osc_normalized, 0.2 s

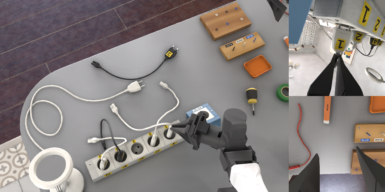R 397 -293 122, 1 3 -100, 4 100 3, 75. L 329 278 103, 87 43 -26, -46 89 -6, 7. Camera 142 584 1082, 30 -28 -91, -63 -77 3

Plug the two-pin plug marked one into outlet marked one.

[0.000, 0.000, 0.000, 0.000, 0.000, 0.000, -1.00, -0.003, 0.003, -0.009, 0.002, 0.003, 0.003, 1.00]
